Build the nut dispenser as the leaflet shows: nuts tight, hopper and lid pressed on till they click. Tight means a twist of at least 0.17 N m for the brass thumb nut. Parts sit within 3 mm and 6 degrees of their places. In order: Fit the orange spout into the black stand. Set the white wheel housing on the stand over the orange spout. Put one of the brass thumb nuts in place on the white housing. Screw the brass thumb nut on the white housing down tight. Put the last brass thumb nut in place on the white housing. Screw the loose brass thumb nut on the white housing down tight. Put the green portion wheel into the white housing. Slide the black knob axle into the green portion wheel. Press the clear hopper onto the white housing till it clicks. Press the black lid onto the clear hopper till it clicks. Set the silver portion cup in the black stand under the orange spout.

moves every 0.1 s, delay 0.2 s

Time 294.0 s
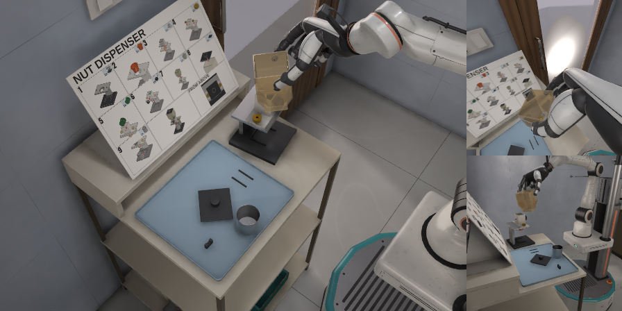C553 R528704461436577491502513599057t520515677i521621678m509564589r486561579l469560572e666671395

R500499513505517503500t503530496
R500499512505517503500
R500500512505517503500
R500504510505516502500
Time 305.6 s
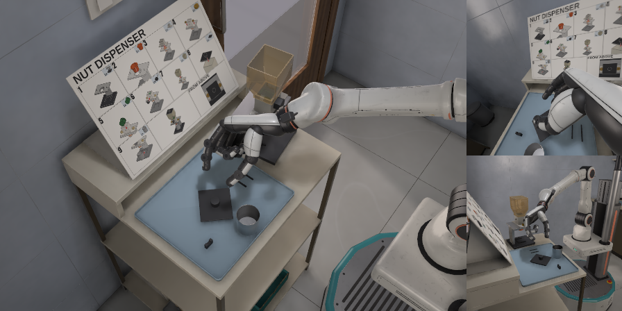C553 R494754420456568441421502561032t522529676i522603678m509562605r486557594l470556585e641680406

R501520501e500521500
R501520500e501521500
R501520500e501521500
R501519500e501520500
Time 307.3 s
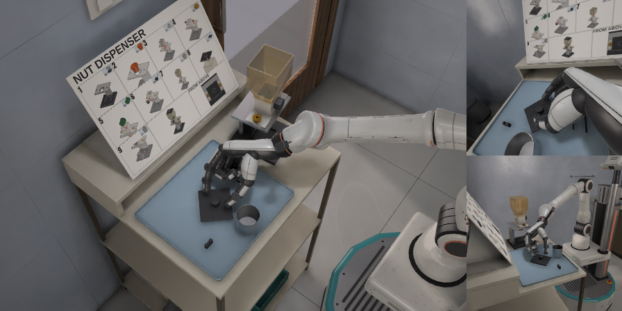C553 R493776419457568441420501560027t522533676i522601678m509562605r486557594l470556585e640699406

R500502499t500501500i500498500
R500502500t501509498i501490498m500500498r500500497l501500498
Rt501500500i500499500m500499500r499500500l501500500
Rt500508498i501491498m500500498r500500498l500500498
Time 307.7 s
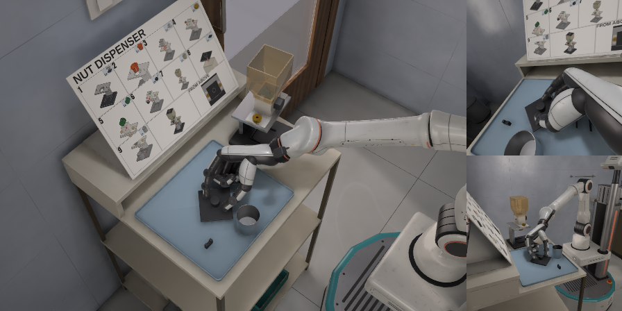C553 R492779417457568441420501560022t521537676i522597678m509562605r486557594l470556585e638699407

Rt500510498i501489497m500500495r500500496l500500496
Rt499505499i500494499m500500495l501500496
Ri500499500m500500495r500500496l501501496
R499499500t500502500i500498500m500500496r500501496l501501497
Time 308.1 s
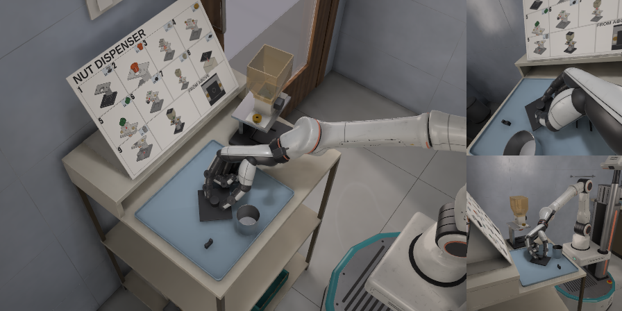C553 R492779417457568441420501560009t522544675i523588676m509562602r486557591l470556582e638699407

R498499501500501501500i500497499m500500496r500501496l501501497
R498499501t500506499i500495499m500500496r500501496l500501497
Rt500507499i500494499m500500496r499501496l500501497
Rt500507499i501493499m500500496r499501496l500501497
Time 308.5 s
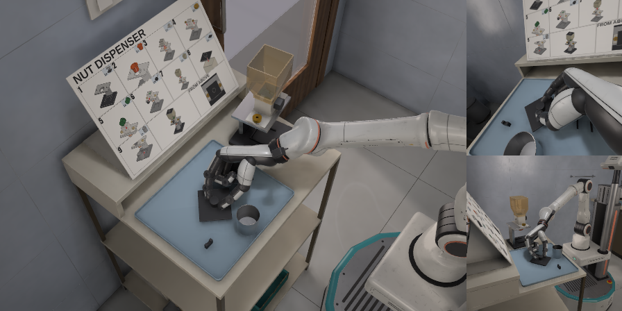C553 R491779418456568441420501561009t522544675i522587676m509562596r486558585l470557577e638699407

Rt500508498m500501496l500501497
Rt500507499r500502498l500501498
Rm500502498
R501498500r500502499
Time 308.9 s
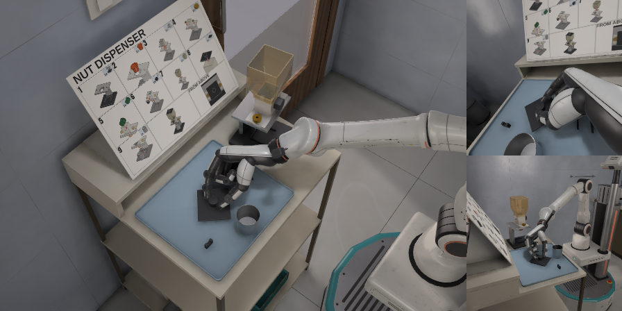C553 R490779418456568441421501561008t522545675i522587677m509563590r486558581l469559573e638699407

R501489500t500507498i501493498r499502499
R501476500
R501464499500502500500t500509498i501491498
R502457499500505500500
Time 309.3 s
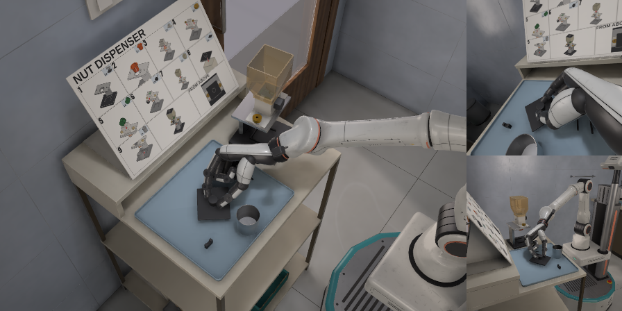C553 R490774418456568441421501561009t522546676i522587677m509564589r485561579l469559572e639699406

R502450499500507501500t501511497i501489497
R503448499500507500500t501513496i502487496
R503448500500506500500t501515495i502484495
R504447502500507500500t502517495i503482494
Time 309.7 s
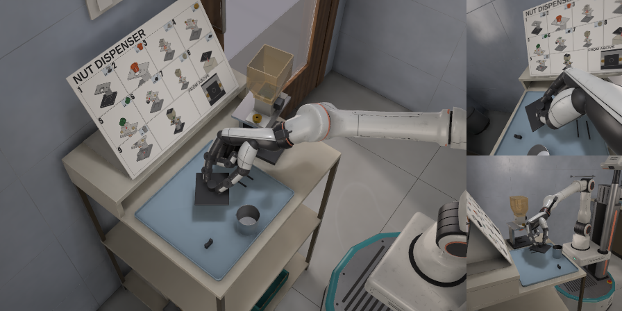C553 R491754418450568446427501568008t522546676i522587677m510564589r485561579l469559572e647699403

R507449506500507500500t502519494i503480493
R510450511500507500500
R513452516500507500500t502520494
R516455520500507500500
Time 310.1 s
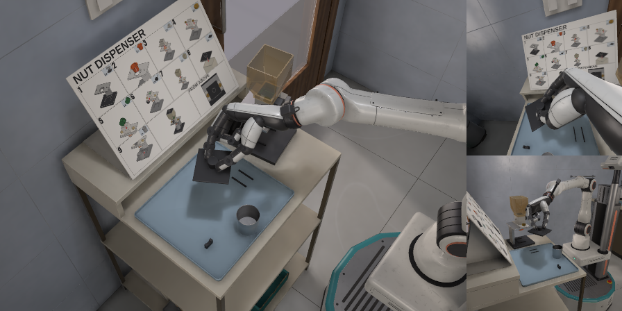C553 R493732421444568452435501576007t522547676i522586677m510564589r485561579l469559572e652699402

R518459524500507500500
R519461526500507500500
R520461528501507500500
R521463529501507500500
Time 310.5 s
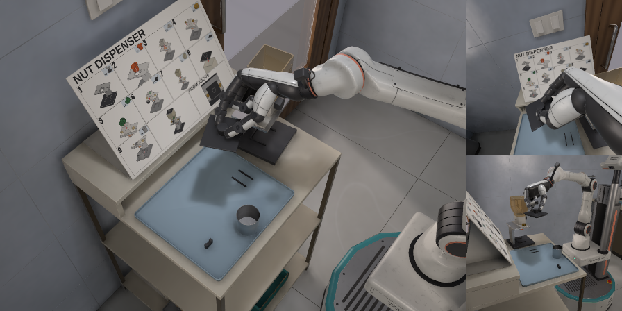C553 R499716430440568458443501582007t522547676i522587677m510564589r485561579l469559572e655699401

R522467532500507500500
R523472535500507499500
R525478538500507499500
R527484540501508500500
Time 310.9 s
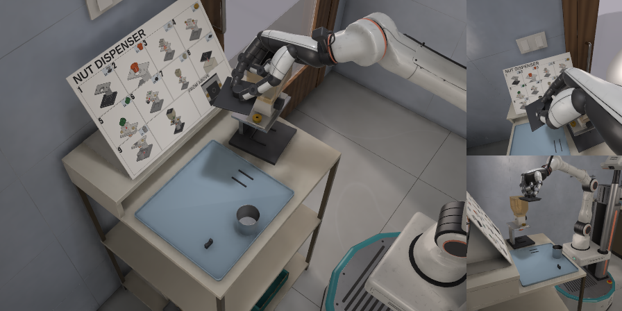C553 R507700444435568465453500588007t522547676i522587677m510564589r485561579l469559572e655699400

R527491541501508500500
R527495541501507500500
R525498539500506499500
R522500533500506499500
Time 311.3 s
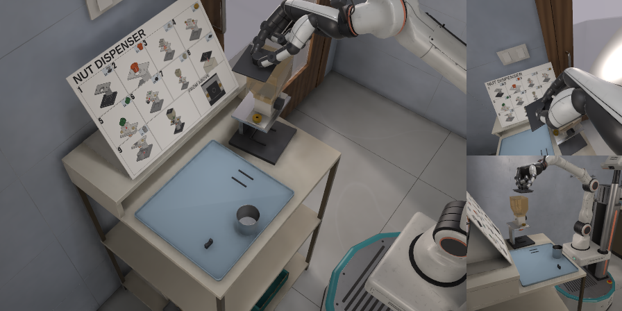C553 R519694465431568474465500594007t522547676i522587677m510564589r485561579l469559572e655699398

R514509521501505500500
R506517509501503500500
R502517502
R501512500
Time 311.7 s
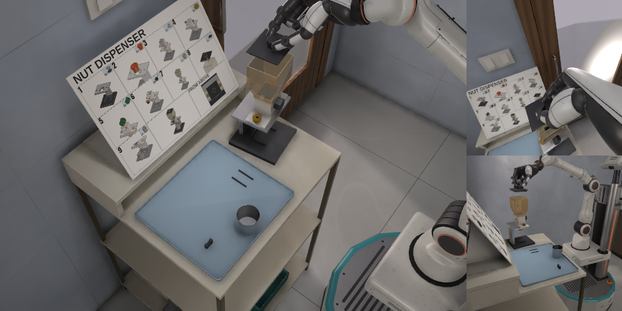C553 R526696474430568479471500596007t522547676i522587677m510564589r485561579l469559572e655699397

hold
Rt501513496i502486496
Rt500507498i501492498
hold
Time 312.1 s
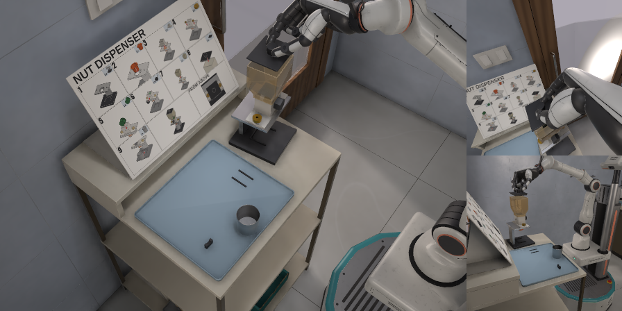C553 R526700475430568479471499596007t522547676i522587677m510564589r485561579l469559572e657700396

R500500500
hold
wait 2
R501501501498500500500
R501504501494498500500
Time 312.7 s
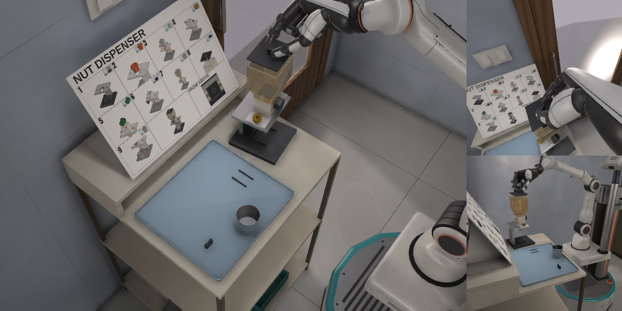C553 R526700475430568479471499596008t522546676i522587678m510564589r485561579l469559572e657700396

R501505501492497500500
R501505501
R501504500498500500500
R501503502499500500500
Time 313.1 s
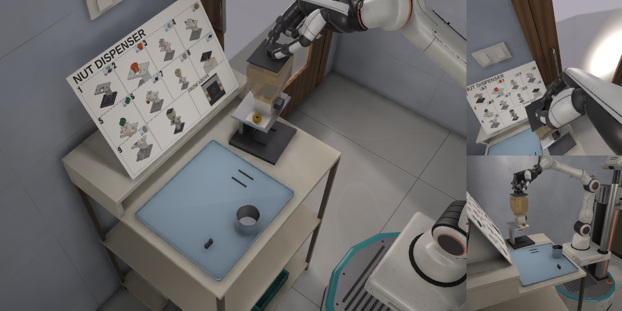C553 R526702475431567473469507595008t522546676i522587678m510564589r485561579l469559572e655699397

R500500504
R500500504501500501500
R500501500503500501500
R501503498505500501500t501509498i502490498
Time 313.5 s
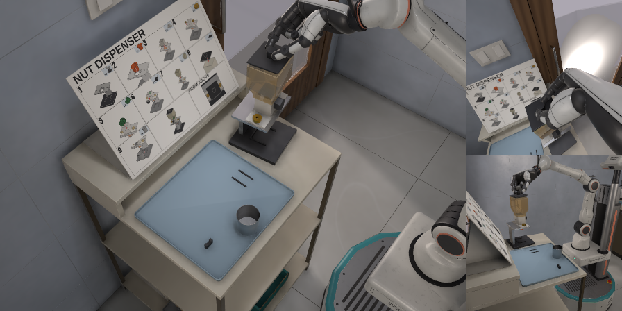C553 R526703476431566471469508595008t522546676i522587678m510564589r485561579l469559572e654699397

R502503497506500502500t501512497i502488497
R502503497505501502500t501510497i501491497
R501504498503501501500t501512497i501489497
R501505499t500511497i501490497
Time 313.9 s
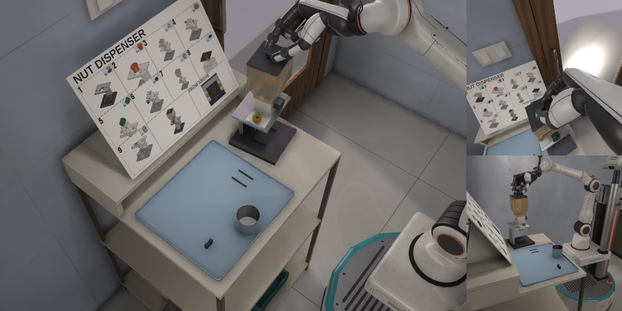C553 R526705475429566476468500595008t522546676i522586678m510564589r485561579l469559572e658700394

R501506499t500508498i501492498
R501508500t500509498i502490497
R500509500t499511497i502487496
R499511500t498514496i502485495
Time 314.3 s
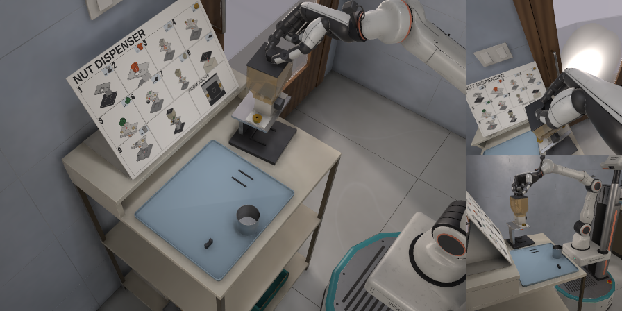C553 R526706475428566478469498595008t523546676i522587678m510564589r485561579l469559572e659700393

R499513500t498516495i502483494
R499514500t498518494i503481493
R500500500500500500500t499519494i503480493
R499499500499500499500t498519494
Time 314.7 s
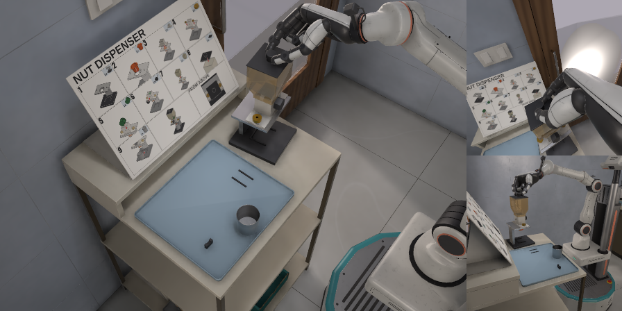C553 R526707474427565478469497595007t525547676i523587678m510564589r485561579l469559572e660700393

hold
Rt500519494
hold
hold
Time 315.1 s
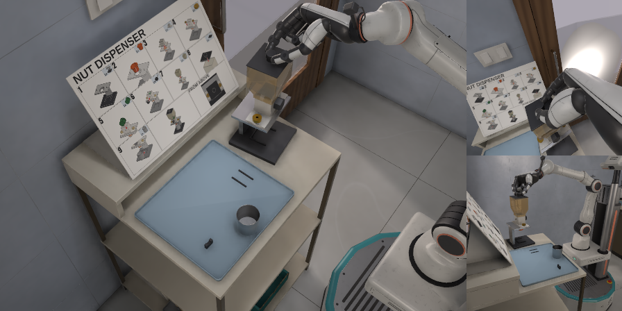C553 R526706474428565478469498595007t524547676i523587677m510564589r485561579l469559572e659700393

R500498500500500499500
R500496500
R500496500t501516495i502483495
Rt502518494i503481494
R500497500500500500500t502520494i503480493
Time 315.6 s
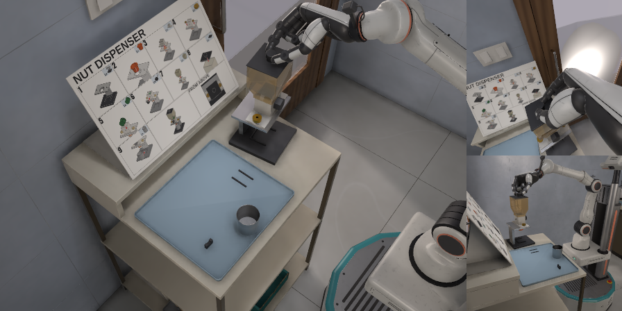C553 R526706474429566478469499595007t523547676i522587677m510564589r485561579l469559572e659700394

Ri503479493
R501497500t503520494
R501499500500500500500
hold
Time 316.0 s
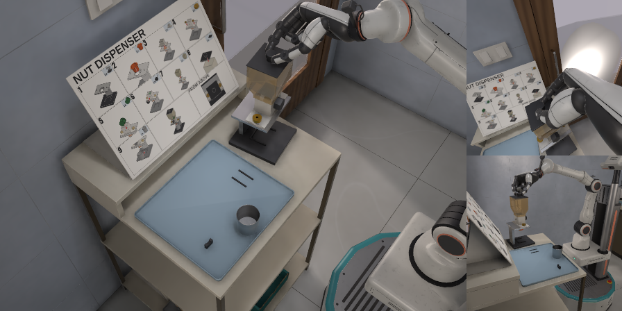C553 R526706474429567478469499595007t523547676i522587678m510564589r485561579l469559572e658700394

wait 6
Ri503481494
Rt502509497i502491497
Rt500499500i500500499r501500500l499500500
Ri500501500
Rt500499500i500501500
R501500500t501498500i500502500
Rt501497500i500503500r499500500l501500500
Rt500490500i500509500m500501504r499498506l502498505
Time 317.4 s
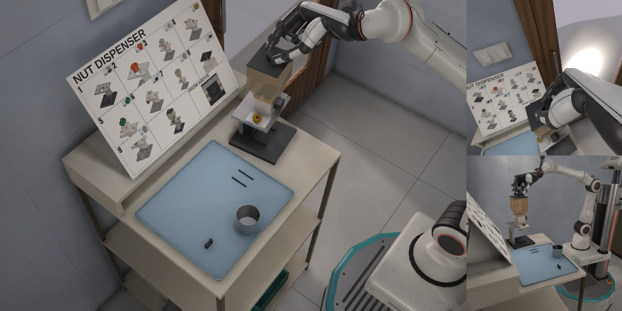C553 R526706474429567478469499595011t523545676i522589678m510564589r486561579l468559572e658700394

Rt499486500i500514500m500498509r499498505l501499505
Rt498482500i499517500m499498512r500496506l501498505
Rt499482500i499518500m499498511r500498507l502497505
Rt500484500i500515500r500499507l502497505
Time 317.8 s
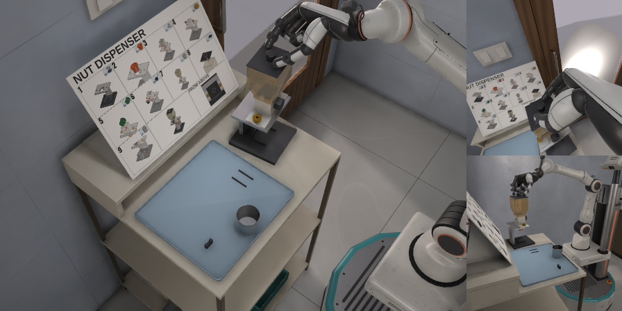C553 R526706474429567478469499595032t522530676i522604678m509562598r486558585l469558577e659700394

Rt499487500m500500504r500501505
Rt499490500r500500503l500500502
Rr500500502l500500502
Rt500501500l500501502
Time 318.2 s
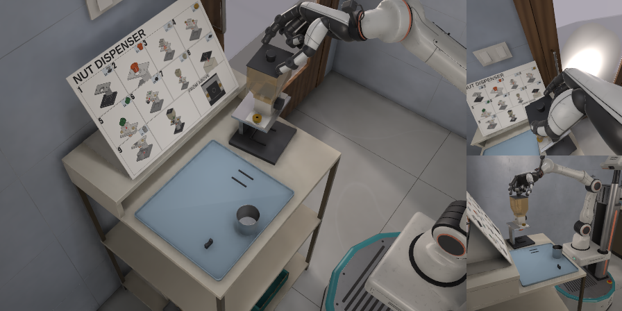C553 R526706474429567478469499595057t521512676i522619678m509562605r486557592l470555583e659700394

hold
R504493501t501504500
R511483503t500502500
R515475498499502499500
R514473488497506497500
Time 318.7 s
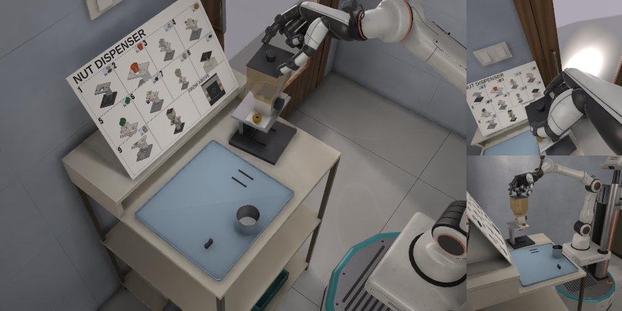C553 R527704475429567478469499595056t521513676i522619678m509562605r486557594l470556585e658700394

R507480472496509495500
R498491456495509494500
R492499448495509495500
R490503448496508495500
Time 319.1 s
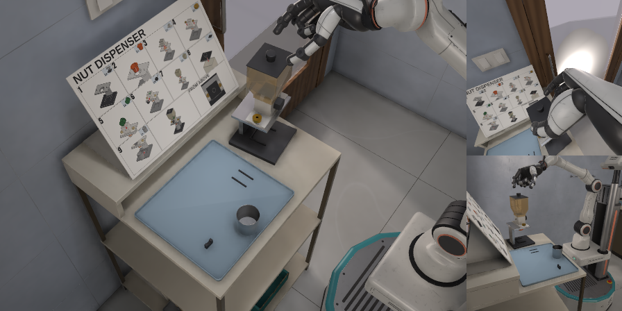C553 R532695467430569482479505598056t521514676i522619678m509562605r486557594l470556585e662700394

R490509448496508495500
R491517450496508496500
R491528453497506499500
R493536458500504502500
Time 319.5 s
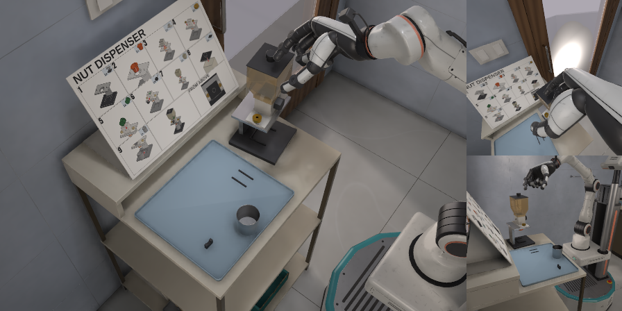C553 R528697445432573489495510599056t521514676i522619678m509562605r486557594l470556585e665701400

R495542464502503503500
R496545468502503503500
R496548471501503503500
R496548472501503504500
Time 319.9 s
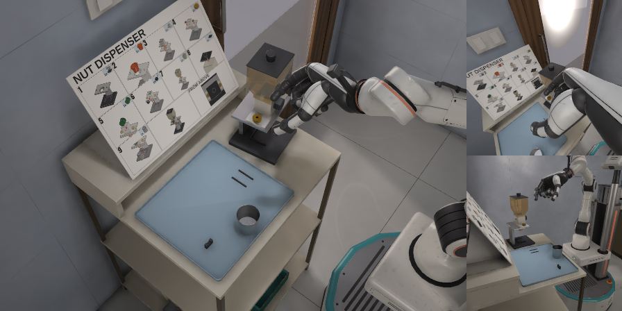C553 R526713428429570497503508600056t521514676i522619678m509562605r486557594l470556585e672702406

R496547473502503503500
R496548472502503503500
R496547472502503503500
R497547473502503503500
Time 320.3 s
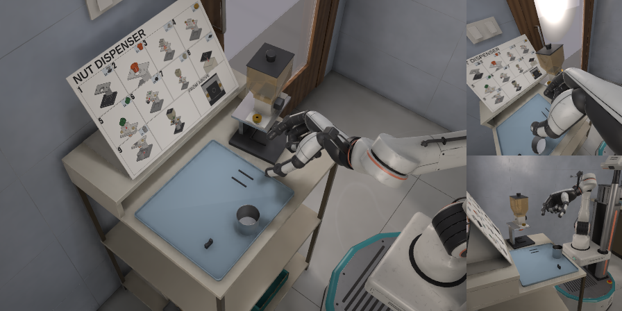C553 R524731418425566503508504600056t521514676i522619678m509562605r486557594l470556585e672702410

R497545475501504503500
R496543476501503503500
R495535483501502502500
R492528492501501501500
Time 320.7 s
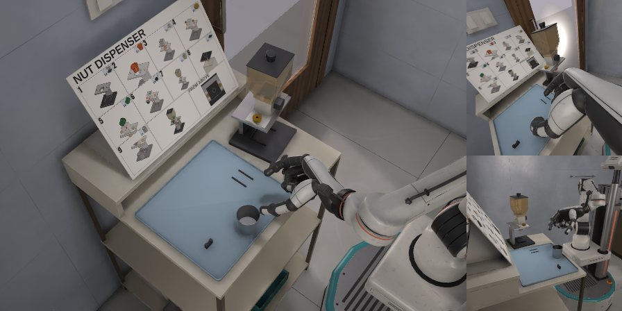C553 R522754405421560511515501599056t521514676i522619678m509562605r486557594l470556585e660700410

R491521499500501500500
R492513501
R495506501
hold
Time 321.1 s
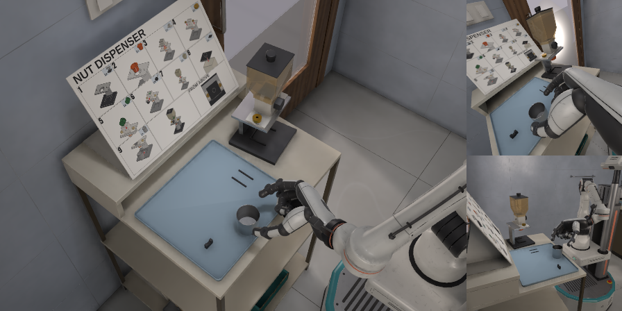C553 R519764401420558514517499599056t521514676i522619678m509562605r486557594l470556585e654699406

hold
hold
R501499501
hold
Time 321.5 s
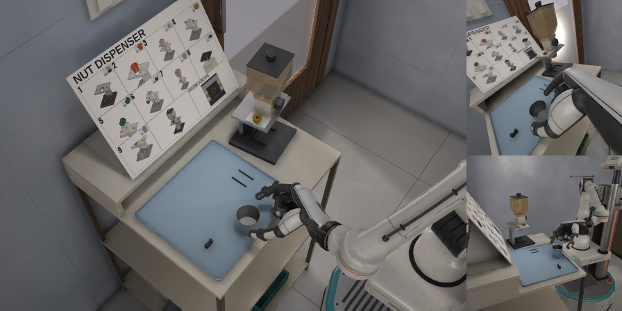C553 R517766401420559513517500599056t521514676i522619678m509562605r486557594l470556585e652699405

R501499502
hold
hold
hold
R497505502501500501500t500505500i499494500
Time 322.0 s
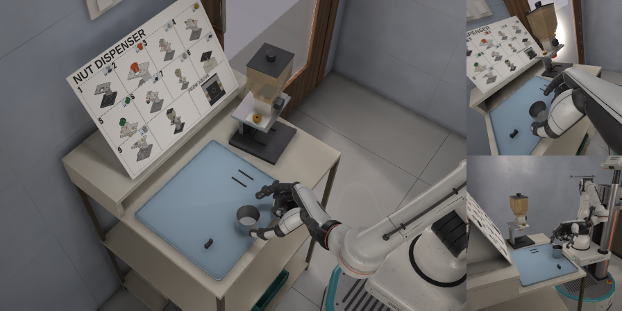C553 R518766402420559513516500599056t521514676i522619678m509562605r486557594l470556585e652699406

R493511503
R492512503501500501500t500505500i500494500
R494510503t500504500i500496500
R496507502i500496500
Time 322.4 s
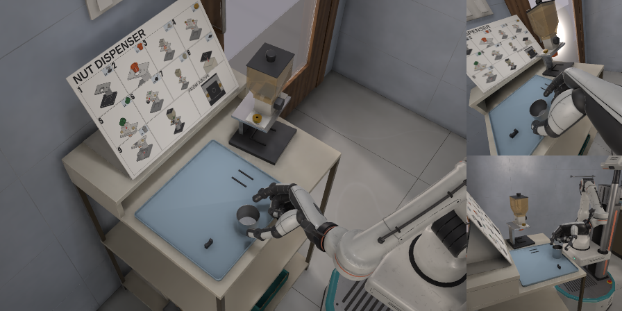C553 R515769402420558514516499599049t521518676i521614678m509562605r486557594l470556585e650699404

R498505501t501511499i501489499m500500497r500500497l501500497
R499503501t500501500i500499500m500499500r500500501l501500500
R499502501i500503501m500500501r500500501l500500501
hold
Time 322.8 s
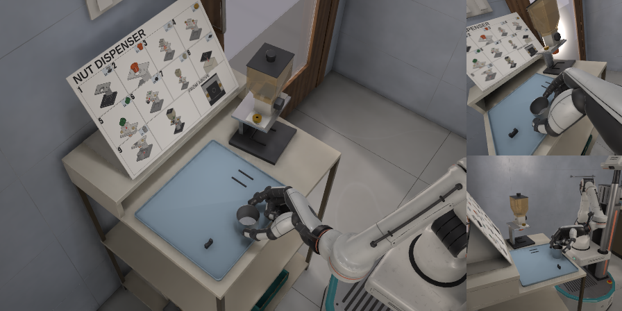C553 R513772403419557514516499599036t522526676i522605677m509562604r486557592l470556583e647699403

Ri500502500
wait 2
Rt500504500i500497500
Rt500506500i500495500
Rt500506500
Rt500505500i500495500
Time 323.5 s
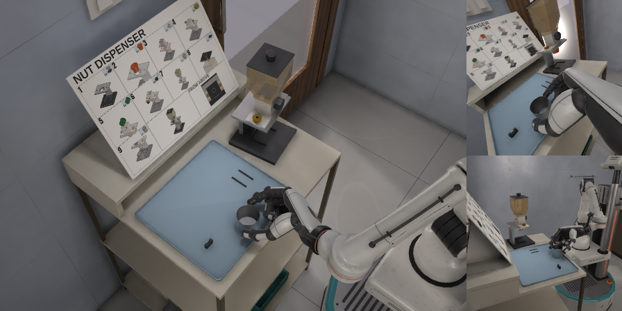C553 R513773403419557514516499599042t521522676i521610678m509562606r486557594l469556585e647699403

Rt500504500i500495500
Rt500504500
Rt500502500i500498500
Rt501506499i501494499m500500497r500500497l501500498
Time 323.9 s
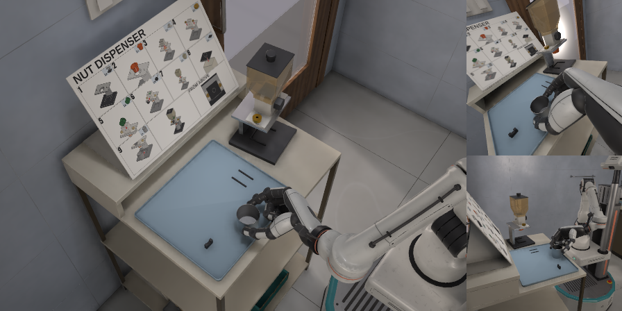C553 R513773403419557514516499599033t521529677i521604678m509562606r486557594l469556585e647699403

Rt501511498i501489498m500499495r500500496l501501496
Rt501512498i501488498r500500496
Rt501512498i501487498m500500495r500500496l501501496
Rm500500495r500500496l501501497
Rr500501496l501501497
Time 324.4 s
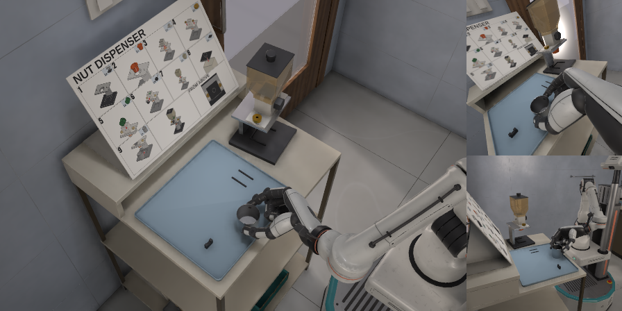C553 R513773403419557514516499599031t522530676i522603678m509561600r486557589l470557580e647699403

Rm500500496r500501496l500501497
Rm500500496r500501496l500501497
R501497501
R501487500m500501496r499501496l500501497
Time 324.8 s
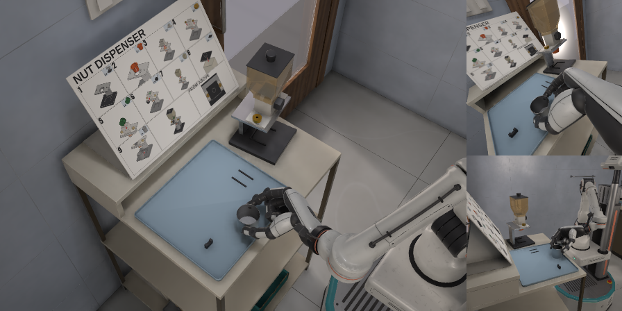C553 R513773403419557514516499599031t522530676i522603678m509562595r486558585l470558576e647699403

R502477503500501500500
R509478516500505500500
R517484531500509500500m500502498r500502499l500500499
R522487540500511501500
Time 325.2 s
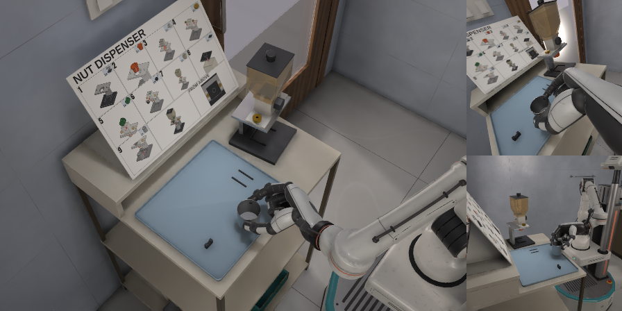C553 R515766406420558517519498598031t522530676i522603678m509563590r486559580l469559573e650699404

R524489543500512501500
R525493546501513500500
R525496547501513500500
R525500547500513501500
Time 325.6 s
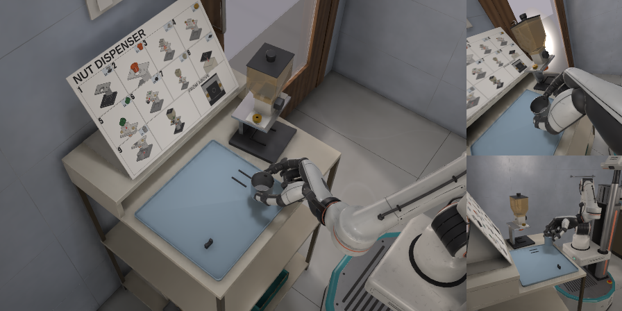C553 R524761425424557530535499594032t522530676i522603678m509564589r486560580l469559573e658699407

R525503547500514501500
R525507546501514500500
R524510544501513500500
R522511542501512500500
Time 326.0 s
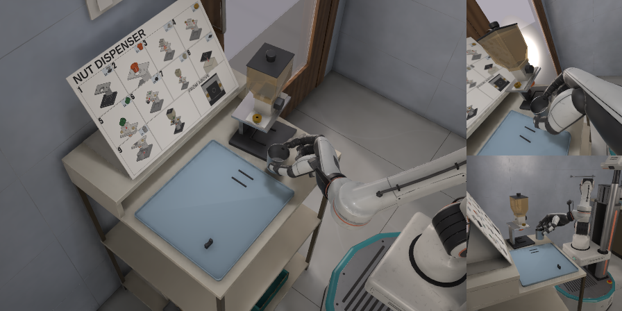C553 R535762446430557543552499585032t522530676i522603678m509564589r486560580l469559573e662700406

R519510538501511500500
R506508529501509500500
R493507520501506500500
R488506513
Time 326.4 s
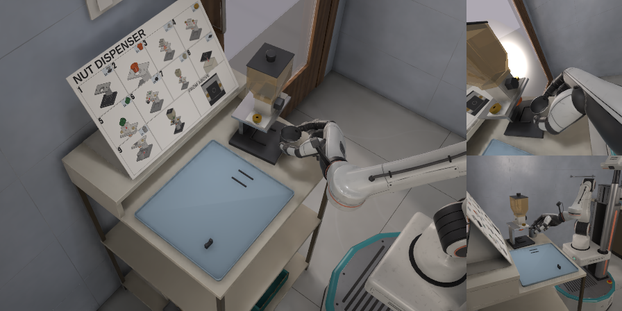C553 R542766462436556553564499577032t522530676i522603678m509564589r486560580l469559573e661700403

R491503507
R495501503500501500500
hold
hold
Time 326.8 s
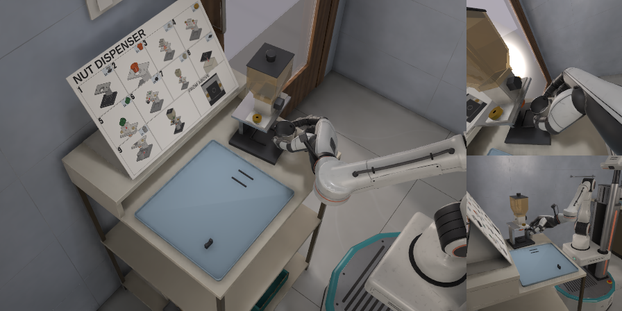C553 R538768466438556555566499575032t522530676i522603678m509564589r486560580l469559573e654699403

hold
hold
hold
R501500500
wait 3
R495502502501500501500
R490504505501500503500
